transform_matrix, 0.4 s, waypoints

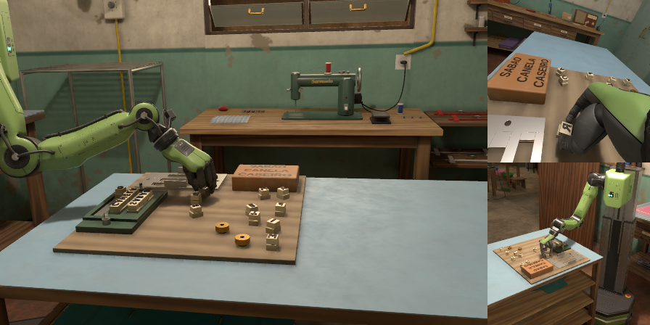R 579 -277 35, 21 22 -95, 72 -70 0, 16, tips 14 25 124, 15 67 126, 6 44 72, -10 40 64. Base. Camera 431 -1369 407, 21 94 -27, 97 -23 -3
matrix: 0.663 0.718 0.214 0.579 0.682 -0.696 0.224 -0.277 0.309 -0.002 -0.951 0.035; gripper: 0.016; thumb: 0.014 0.025 0.124; index: 0.015 0.067 0.126; middle: 0.006 0.044 0.072; ring: -0.010 0.040 0.064
base: 0.000 0.000 0.000

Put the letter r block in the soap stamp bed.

matrix: 0.662 0.718 0.214 0.579 0.682 -0.696 0.225 -0.277 0.310 -0.003 -0.951 0.040; gripper: 0.015; thumb: 0.015 0.026 0.124; index: 0.015 0.068 0.126; middle: 0.007 0.044 0.074; ring: -0.010 0.040 0.066
